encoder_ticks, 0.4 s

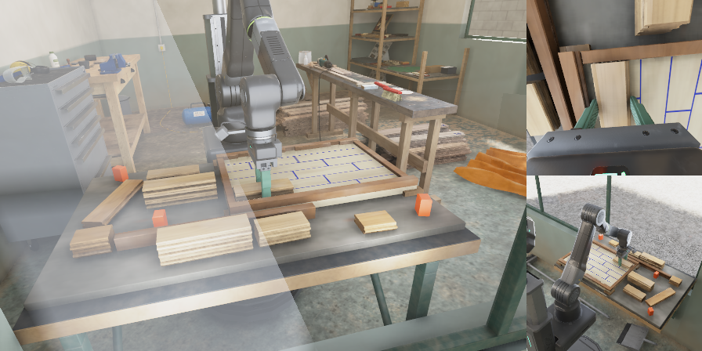R joints -5 44 82 0 54 -84, 589 -17 847, 0 0 -100, -100 1 0, 55. Torso joints 400. Base. Camera 1297 -157 1226, -88 18 -43, 22 97 -5
1987,2547,2985,2044,2658,1091,55,400,0,0,2048

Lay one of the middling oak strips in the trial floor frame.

1990,2552,2983,2051,2657,1084,70,400,0,0,2048
